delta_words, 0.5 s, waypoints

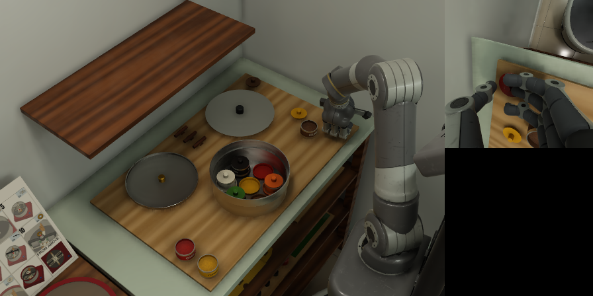R 349 1289 1302, 16 95 28, -47 32 -82, 30, tips 0 -58 178, 30 -17 152, 0 -4 167, -30 -17 152. Base. Camera 1321, -3 73 69, 100 4 0

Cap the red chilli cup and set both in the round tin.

R right 0 close 30t500534500i500500500m500500500r500500500 B500500500
